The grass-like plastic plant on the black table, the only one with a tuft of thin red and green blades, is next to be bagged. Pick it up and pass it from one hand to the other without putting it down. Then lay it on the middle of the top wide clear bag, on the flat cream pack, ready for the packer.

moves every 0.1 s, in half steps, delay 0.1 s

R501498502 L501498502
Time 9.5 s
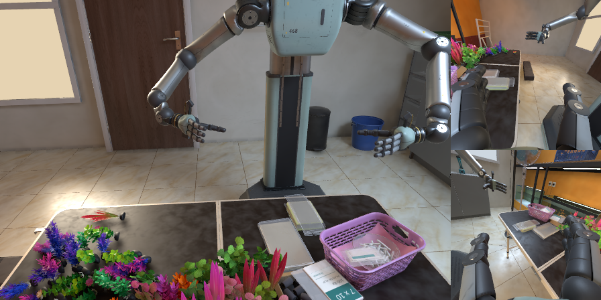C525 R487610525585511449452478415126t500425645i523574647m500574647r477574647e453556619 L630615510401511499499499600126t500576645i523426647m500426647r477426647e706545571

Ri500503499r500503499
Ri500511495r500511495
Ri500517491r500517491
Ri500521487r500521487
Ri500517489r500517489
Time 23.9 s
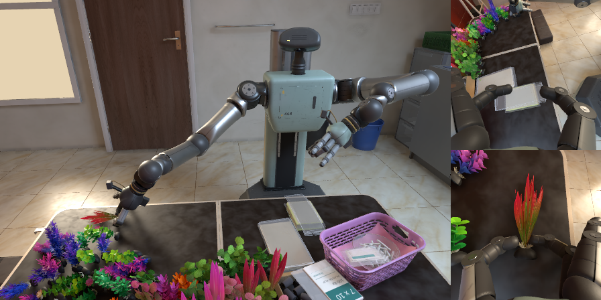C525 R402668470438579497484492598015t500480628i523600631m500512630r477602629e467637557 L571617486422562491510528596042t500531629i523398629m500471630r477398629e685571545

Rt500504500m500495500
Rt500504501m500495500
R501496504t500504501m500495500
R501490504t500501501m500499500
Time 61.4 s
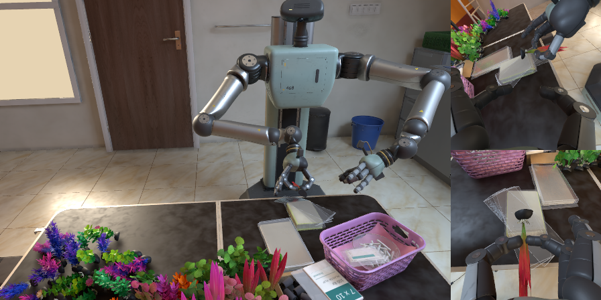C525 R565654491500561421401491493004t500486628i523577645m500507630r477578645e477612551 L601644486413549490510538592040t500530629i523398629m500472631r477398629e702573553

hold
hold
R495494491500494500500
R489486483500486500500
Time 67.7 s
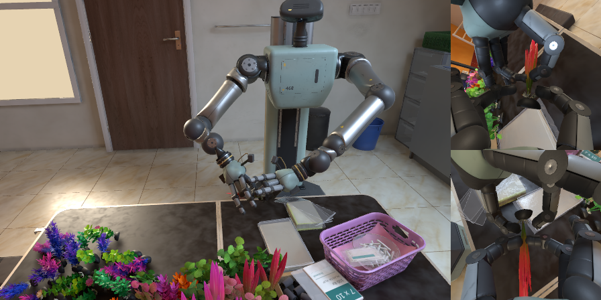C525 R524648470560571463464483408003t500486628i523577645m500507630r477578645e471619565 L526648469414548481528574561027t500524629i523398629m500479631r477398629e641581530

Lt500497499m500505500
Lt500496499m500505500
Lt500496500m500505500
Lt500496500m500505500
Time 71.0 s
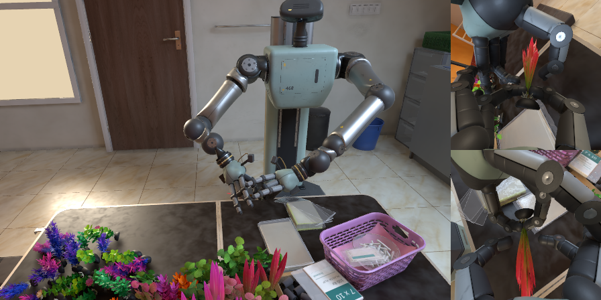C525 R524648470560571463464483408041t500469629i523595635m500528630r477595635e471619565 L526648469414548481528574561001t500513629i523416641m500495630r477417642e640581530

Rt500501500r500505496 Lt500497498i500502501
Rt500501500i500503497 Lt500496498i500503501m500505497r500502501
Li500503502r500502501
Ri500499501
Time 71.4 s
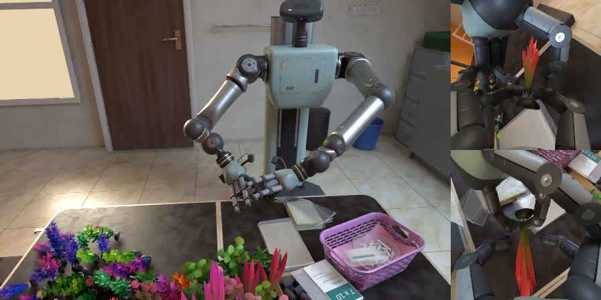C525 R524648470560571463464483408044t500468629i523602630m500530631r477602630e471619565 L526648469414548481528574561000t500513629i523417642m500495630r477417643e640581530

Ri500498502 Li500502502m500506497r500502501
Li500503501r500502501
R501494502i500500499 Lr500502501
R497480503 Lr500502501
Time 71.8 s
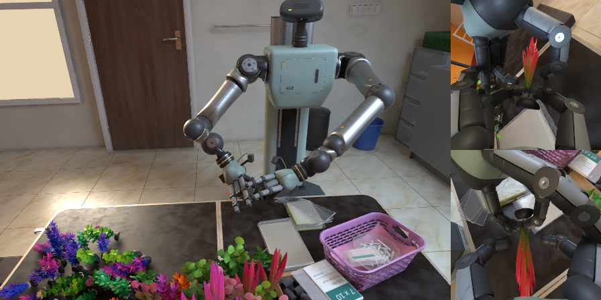C525 R524648470560571463464483408044t500468629i523599633m500530631r477602629e470619565 L526648469414548481528574561000t500513629i523419643m500495630r477420644e641581530

R487460505i500503497e475468496 Li500503502r500502501
R470444511498502501500i500506494e452450509
R451436518496504500500i500508493e438442527
R430448530496506500500i500506494e427438550
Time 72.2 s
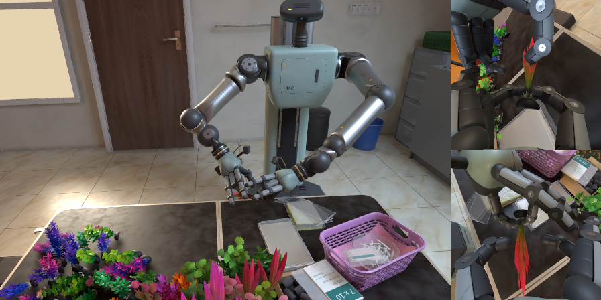C525 R519639472560570462463482409044t500468629i523597634m500530631r477602629e465613566 L526648469414548481528574561000t500513629i523420644m500495630r477421645e641581530

R415458535494510500500e423432569
R413460542493514498500i500504496e432440582
R420460549492514496500i500502498e449456587
R431462551493514498500e468480582 L503496501500496500500
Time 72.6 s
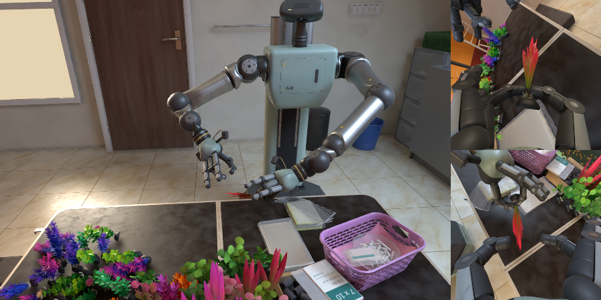C525 R501630480557568454455479413044t500468629i523599632m500530631r477602629e449599581 L526648469414548481528574561000t500513629i523422645m500495630r477421645e640581530

R438466551493516498500e483500575 L504496500503490501500
R445470552495518498500i500502498e494518570 L507496502505486502500
R442468556495520498500e497516573 L508498499506482504500
R446468552495518498500e498508571 L510496498508478505500
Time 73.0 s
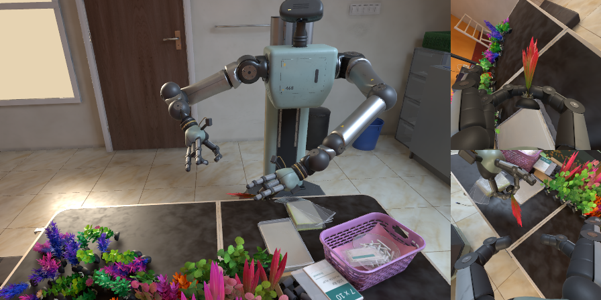C525 R487623491552564443444476421044t500468629i523598634m500530631r477602629e444599599 L527648469415548476522572565000t500513629i523422645m500495630r477421645e642581530

R455474544496514500500i500505495e499502556 L511494500510474505500
R472484527497508499500e500500534 L513494500510470505500
R487492511 L513496500513466506500
L512496498513466506500
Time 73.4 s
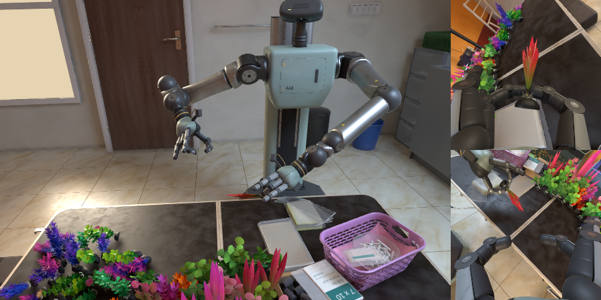C525 R478618498547562437436474427044t500468629i523598634m500530631r477602629e444600611 L529647468420547462505568574000t500513629i523422645m500495630r477421645e647583531

L514496497513466506500
L513494500514464508500e505506502
L513494500513464506500e496508501
L512492498513464506500e494512502
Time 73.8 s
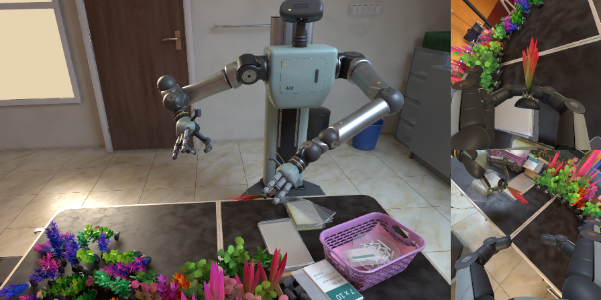C525 R477618498547562437436474427044t500468629i523598633m500530631r477602629e444600611 L532647467432548445478558578000t500513629i523422645m500495631r477421645e649586531

L512494498513466506500e492514503
L511496496513466506500e489526506
L511496494512464509500e488548513
L512498493512464509500e483564519
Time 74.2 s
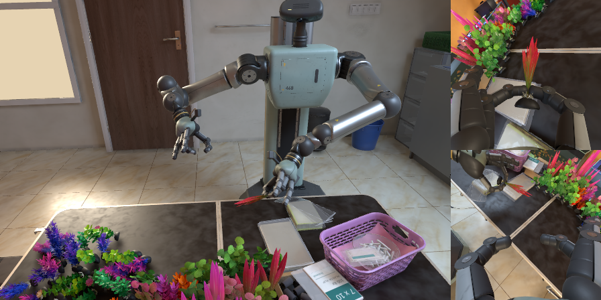C525 R477619498547562437436474427044t500468629i523598633m500530631r477602629e444600611 L535646465444551435458550575000t500513629i523422645m500495631r477421645e649589532

L514498491512464509500e480566522
L512500487510464511500e475566526
L512502485509464512500e471558526
L513504484509464512500e467540521
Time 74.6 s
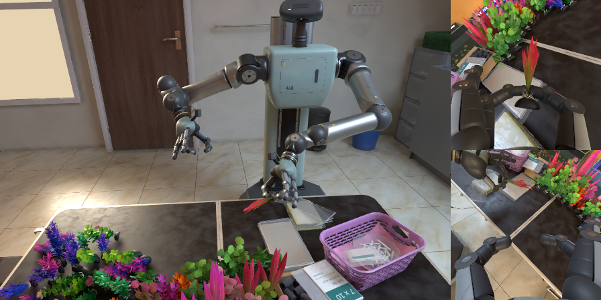C525 R477619498547562437436474427044t500468629i523598633m500530631r477602629e444600611 L538647463459553426435540565000t500513629i523422645m500495631r477421645e645603537

L513504483507464512500e465534519
L512504481505464513500e462530518
R501498504 L512506481507464512500e460518513
L512506481507466512500e459512511
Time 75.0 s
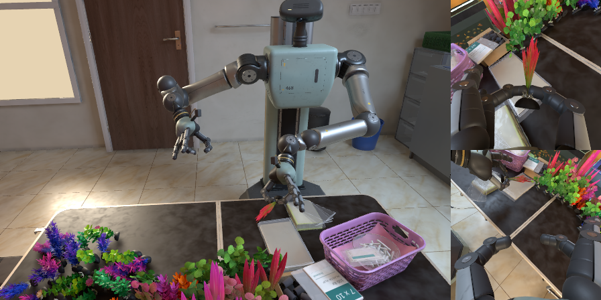C525 R477619498547562437436474427044t500468629i523598633m500530631r477602629e444600611 L541649458477555420415528544000t500513629i523422645m500495631r477421645e636612542

L512506481506464515500e454514515
L513506483505466513500m500507496r500501500
L511504483504468511500
L511502483504472511500
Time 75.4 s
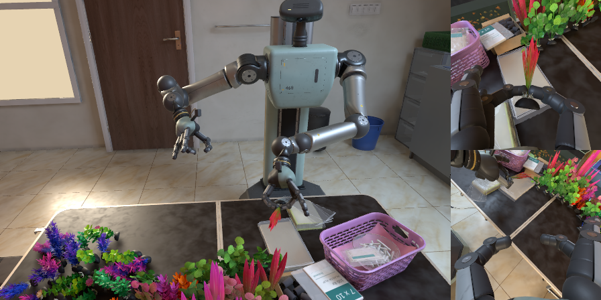C525 R477618498547562437436474427044t500468629i523598633m500530631r477602629e444600612 L544650453493557418404518521000t500513629i523422645m500495630r477423645e627614544

L508502486503476509500
L507502489503480508500
L505500492502484506500
L505500496501490504500
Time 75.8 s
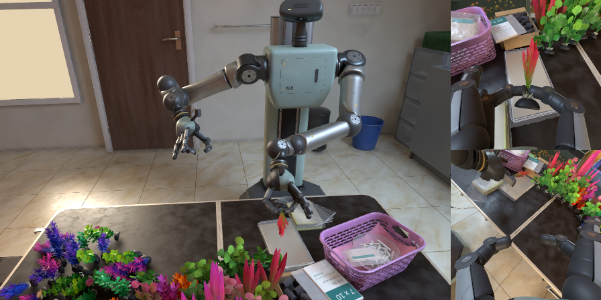C525 R477619498547562437436474427044t500468629i523598633m500530631r477602629e444600612 L545651450501559419401512507000t500513629i523422645m500495630r477423645e622613545

L504498500501496502500
hold
hold
L501498502
L501502497500500496500
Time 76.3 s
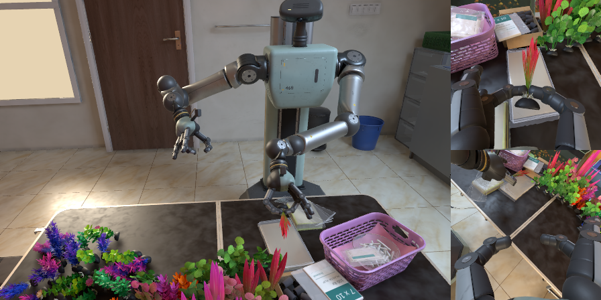C525 R477619498547562437436474427044t500468629i523598633m500530631r477602629e444600612 L546651450503560420401510504000t500513629i523422645m500495630r477423645e620612545

L503510490502502489500
L505518485501502485500
L505524485501502485500
L504526488500502487500
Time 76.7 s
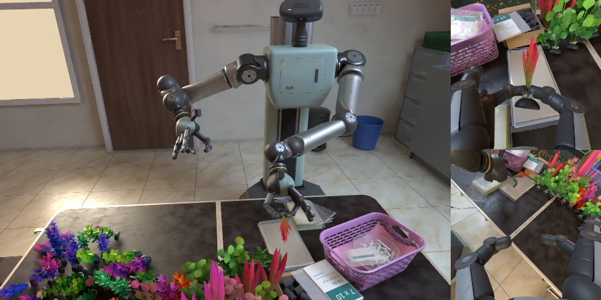C525 R477619498547562437436474427044t500468629i523598633m500530631r477602629e444600612 L546654448507560420402518505000t500513629i523422645m500495630r477423645e616610545

L502524493499500492500
L503520497
L502516499
L503510501
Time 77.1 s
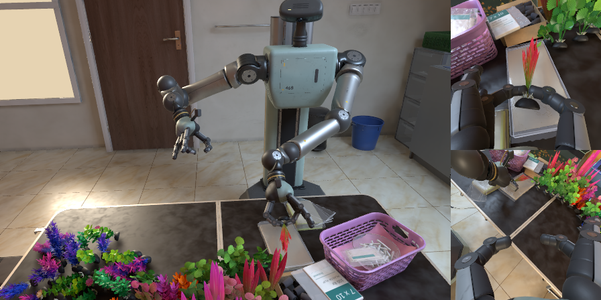C525 R477619498547562437436474427044t500468629i523598633m500530631r477602629e444600612 L546660445510559420403524505000t500513629i523422645m500495630r477423645e611608547

L501502504
hold
hold
hold
L501502502
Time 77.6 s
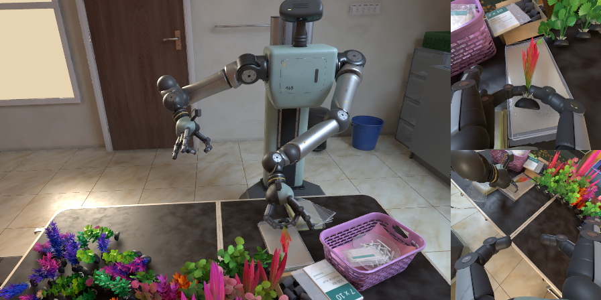C525 R477619498547562437436474427044t500468629i523598633m500530631r477602629e444600612 L547662445510559420403524505000t500513629i523422645m500495630r477423645e610609547

L500506500e493490498
L501506502e494488496
L503502501
L503500501
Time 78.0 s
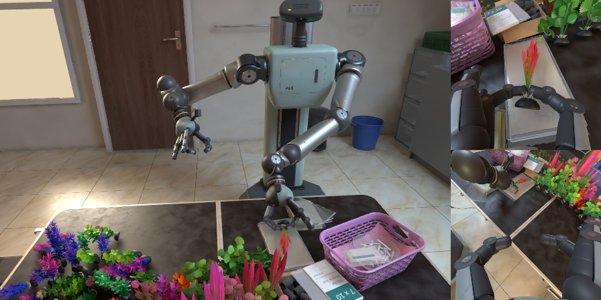C525 R477619498547562437436475427044t500468629i523598633m500530631r477602629e444600612 L546663445510559420403524505000t500513629i523422645m500495630r477423645e610608546

hold
hold
Lt500497498i500498498m500504497r500497499
Lt500504500i500489494m500494499r500489494
Lt500511501i500482489m500483500r500482490
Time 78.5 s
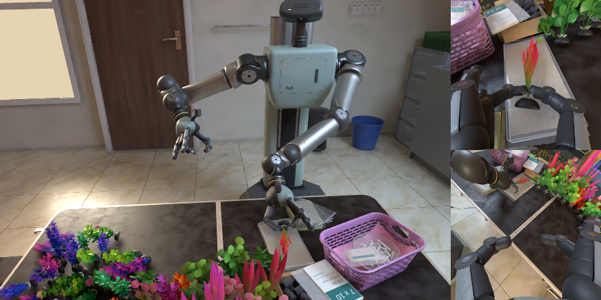C525 R477619498547562437436474427044t500468629i523598633m500530631r477602629e444600612 L546663445510559420403524505000t500513629i523421645m500495630r477421644e609607546

Lt500513500i500482489m500480500r500484490
Lt500511500i500487491m500484501r500487491
Li500491493r500490492
Lm500497500
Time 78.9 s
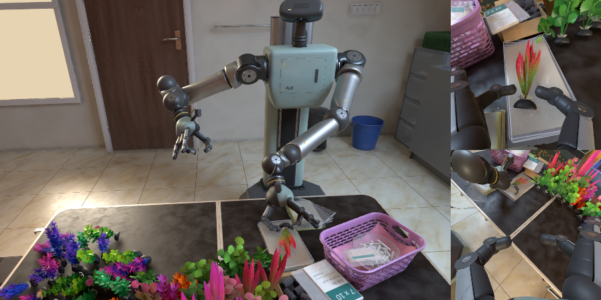C525 R477619498547562437436474427044t500468629i523598633m500530631r477602629e444600612 L546663445510559420403524505030t500525629i523401633m500476630r477403634e609607546

hold
hold
hold
hold
hold
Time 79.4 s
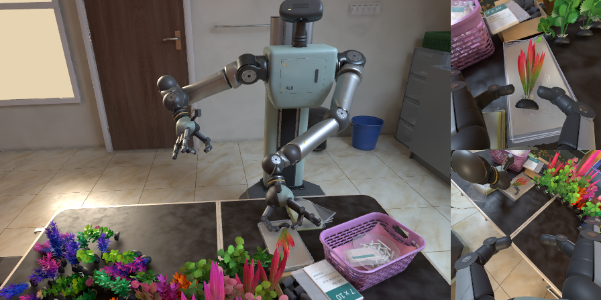C525 R477619498547562437436474427044t500468629i523598633m500530631r477602629e444600612 L547663445510559420403524505034t500527629i523398630m500475630r477397629e609607546

L501496502
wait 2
L503496503
hold
L503496501
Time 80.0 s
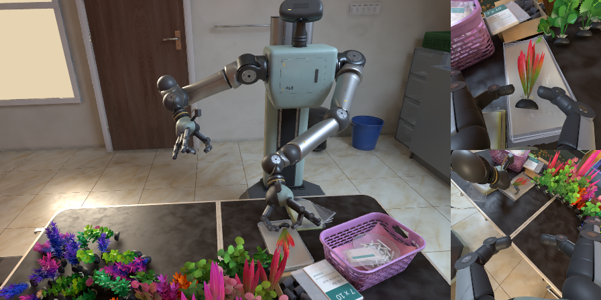C525 R477619498547562437436474427044t500468629i523598633m500530631r477602629e444600612 L547663445510559420403524505035t500527629i523398630m500475630r477397629e610607546

hold
L501494502
L501486504
L503470503e506502500
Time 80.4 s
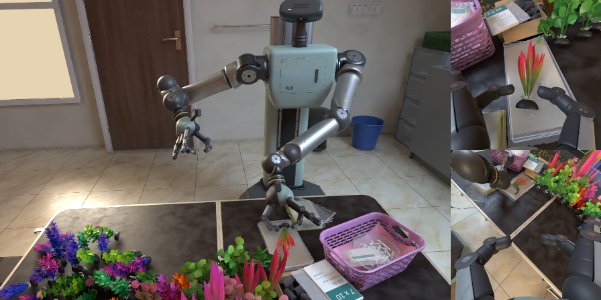C525 R477619498547562437436474427044t500468629i523598633m500530631r477602629e444600612 L546662445510559420403524505035t500527629i523398630m500475630r477397629e610607546

L505452507501502497500
L509440514502502495500
L517432524500502489500
L526440537500504483500
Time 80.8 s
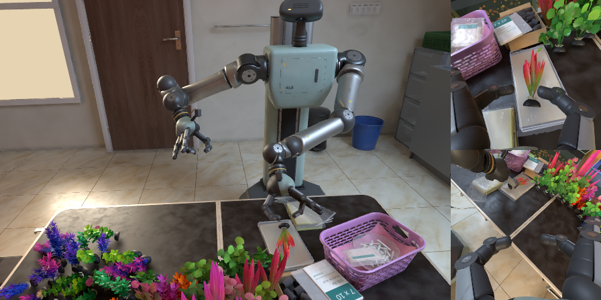C525 R477619498547562437436474427044t500468629i523598633m500530631r477602629e444600612 L548652447511560421404527507035t500527629i523398630m500475630r477397629e614608545

L528448541501504480500
L524460536502504482500
L517472528501502487500
L509488514
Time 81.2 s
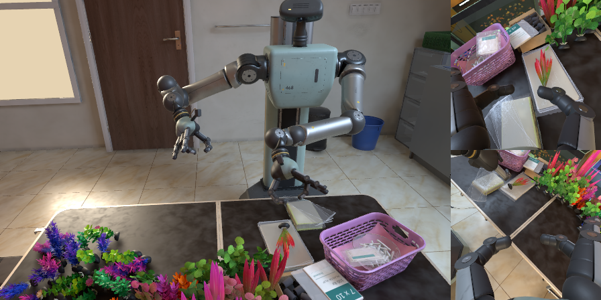C525 R477618498547562437436474427044t500468629i523598633m500530631r477602629e444600612 L553642455516559421409539510035t500527629i523398630m500475630r477397629e623608542

L503496503
L502498499
hold
hold
Lt500499500r500501500
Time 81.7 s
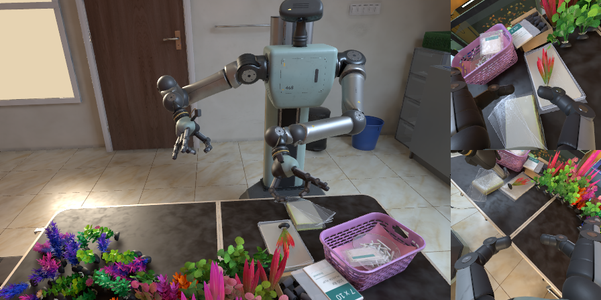C525 R477619498547562437436474427044t500468629i523598633m500530631r477602629e444600612 L553641455517559421409541510035t500527629i523398630m500475630r477397629e624608542

Lt500492505i500511509m500502505r500512510
Lt500474511i500541523m500508517r500541524
Lt500456510i500567527m500512522r500569527
Lt500444499i500576518m500510519r500577518
Lt500453491i500555506m500513508r500553507
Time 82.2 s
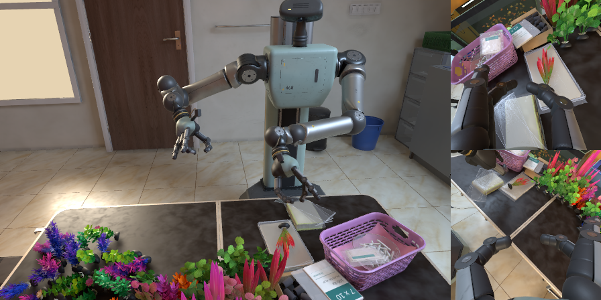C525 R477619498547562437436474427044t500468629i523598633m500530631r477602629e444600612 L553641455517559421409540510005t500502643i523442654m500479651r477443655e624608542

Li500530500m500510502r500529500
Li500515498m500509499r500516498
Lt500488491i500511496m500519496r500513495
Lt500499496i500511485m500525484r500512484
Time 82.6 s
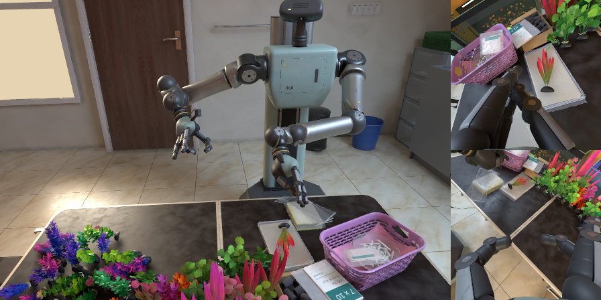C525 R477619498547562437436474427044t500468629i523598633m500530631r477602629e444600612 L553641455517559421409540510000t500478643i523486656m500468657r477486657e624608542

Lt500516502i500507467m500523465r500505467
Lt500521501i500496459m500517458r500494459
Lt500518502i500491468m500514464r500490468
Lt500515503m500514473
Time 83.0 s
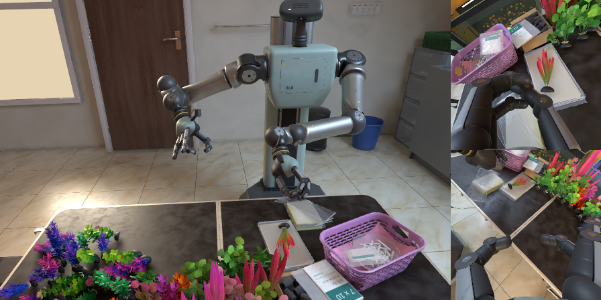C525 R477619498547562437436474427044t500468629i523598633m500530631r477602629e444600612 L553641455517559421409540510000t500489641i523496619m500478631r477496619e624608542

Lt500510501
Lt500506501i500498498m500500496r500498498
Lt500503501m500501496
Lt500499500i500499499m500502496e498492494
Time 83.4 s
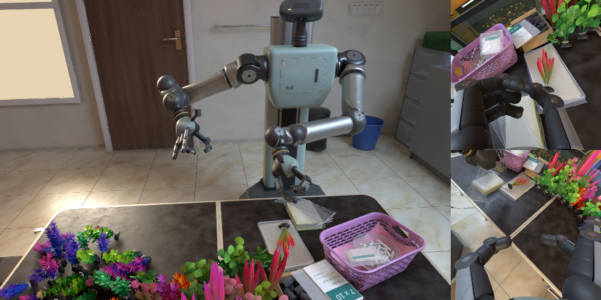C525 R477619498547562437436474427044t500468629i523598633m500530631r477602629e444600612 L553641455517559421409540510000t500500643i523490609m500486612r477490609e624608542

Lt500500501
Lm500501498e495484493
Lm500501499e493480492
Le491480493
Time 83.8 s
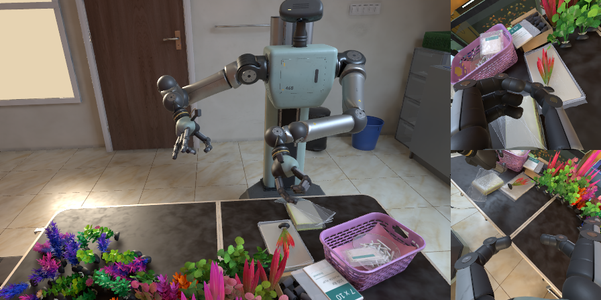C525 R477618498547562437437474427044t500468629i523598633m500530631r477602629e444600612 L553641455517558421409540510000t500501644i523489608m500488609r477489608e624606541

Lt500499501m500501499e489480493
L504498505503502501500
L517500511507506506500
L531502516510512511500
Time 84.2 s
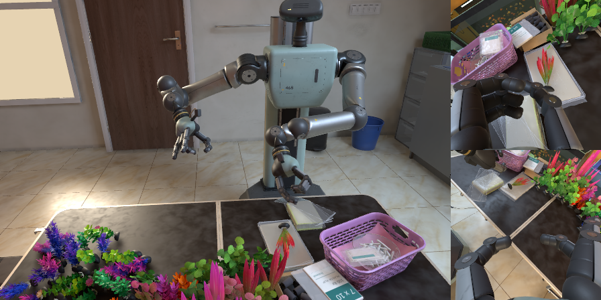C525 R477619498547562437436474427044t500468629i523598633m500530631r477602629e444600612 L554641456516560421409540512000t500500645i523489608m500488608r477489608e624603539

L546502520514516514500e564542513
L551502524515518518500e566550523
L555504527518522519500
L556504526518522521500
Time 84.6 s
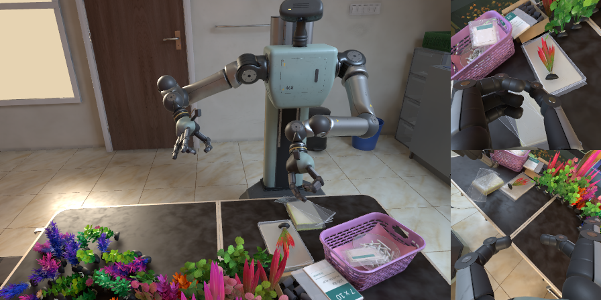C525 R477618498547562437437474427044t500468629i523598633m500530631r477602629e444600612 L565643462495570429408524530000t500500645i523489608m500489608r477489608e641617545

L560504525518522521500
L561504527518522521500e508552544
L561506527518522521500
L558506525518522519500
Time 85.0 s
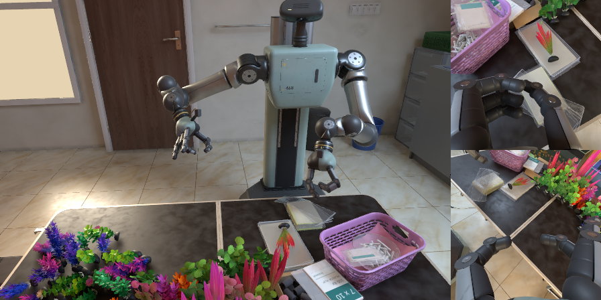C525 R477619498547562437436475427044t500468629i523598633m500530631r477602629e444600612 L575644467475576440411507545000t500500645i523489608m500489608r477489608e644627554

L553508523518522519500e533496498
L553512523520520518500e585472482
L551526522521520516500e597468486
L544540520520520514500e580474496
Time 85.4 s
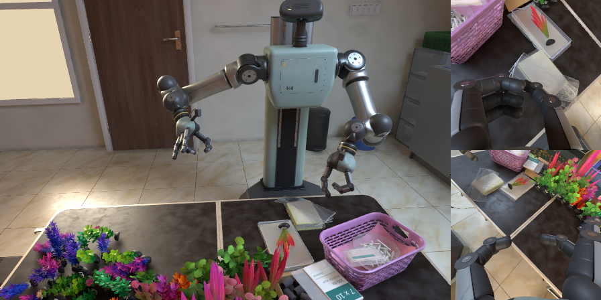C525 R477618498547562437437474427044t500468629i523598633m500530631r477602629e444600612 L587647472456578456420487558000t500500645i523489608m500489608r477489608e653628555

L528550513515516512500e561482503
L515552505509510507500e536492506
L504546500e513502506
L500534500
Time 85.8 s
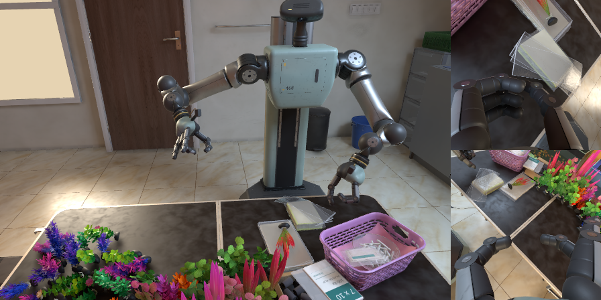C525 R477619498547562437436474427044t500468629i523598633m500530631r477602629e444600612 L592658475446578469427476564000t500500645i523489608m500489608r477489608e666625556

L500518500
hold
hold
L495500493
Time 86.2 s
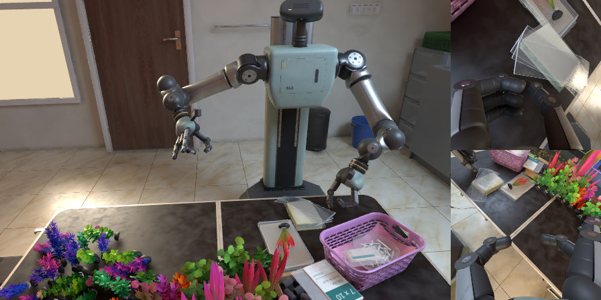C525 R477619498547562437436474427044t500468629i523598633m500530631r477602629e444600612 L591662475446578469427476564000t500500645i523489608m500489608r477489608e667626557

L490500484
L486498480
L486498480
L488498479
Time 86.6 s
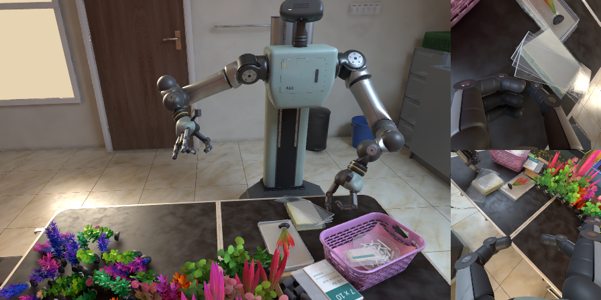C525 R477619498547562437436474427044t500468629i523598633m500530631r477602629e444600612 L589662471446578469427476564000t500500645i523489608m500489608r477489608e664624555

L488498479
L488498479
L486496480
L486498480
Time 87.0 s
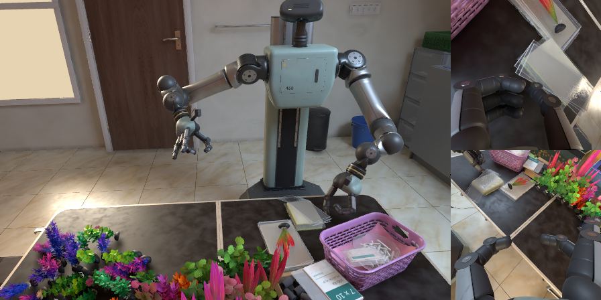C525 R477618498547562437436474427044t500468629i523598633m500530631r477602629e444600612 L586662466446578469427476564000t500500645i523489608m500489608r477489608e661622551

L488498479
L489498483
L491496486
hold
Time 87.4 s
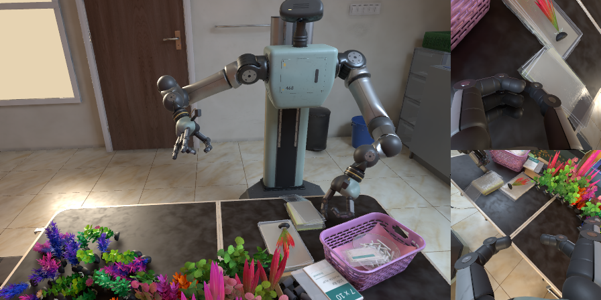C525 R477619498547562437436474427044t500468629i523598633m500530631r477602629e444600612 L583662462446578469427476564000t500500645i523489608m500489608r477489608e657619548

L500498500
hold
hold
L505488509
L508474516
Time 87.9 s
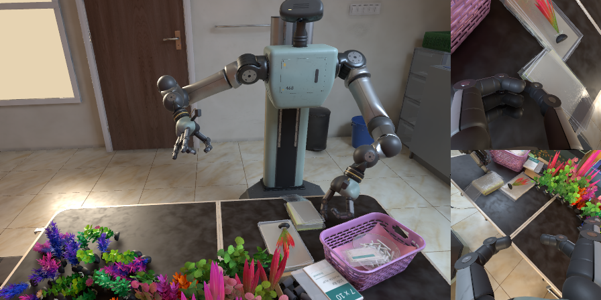C525 R477619498547562437436474427044t500468629i523598633m500530631r477602629e444600612 L583662461446578469427476564000t500500645i523489608m500489608r477489608e656618547

L499466522
L484464525
L467470527497500497500
L457480528492500496500
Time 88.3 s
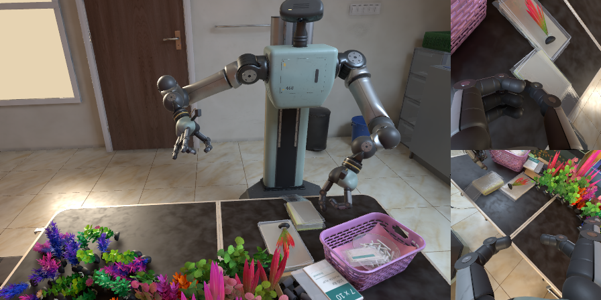C525 R477618498547562437436474427044t500468629i523598633m500530631r477602629e444600612 L581655466447578468427476564000t500500645i523489608m500489608r477489608e657619548

L452494526488500496500
L453506524488498496500
L466518517490498497500
L478522510493500498500
